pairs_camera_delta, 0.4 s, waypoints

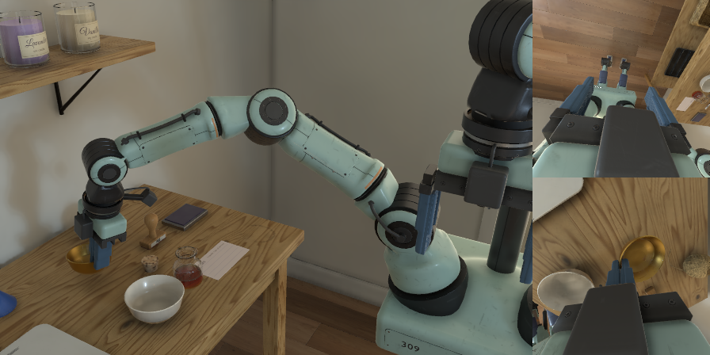R -320 158 1004, -20 82 53, -66 -51 54, 5. L 219 79 550, 0 89 45, -87 -22 44, 94. Camera 1470, 0 -89 -45

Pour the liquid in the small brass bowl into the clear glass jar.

R: position x=-13 y=+37 z=+22 rotation rx=+6.6 ry=-1.7 rz=-0.7 grip=-5 | L: position x=+0 y=+0 z=+0
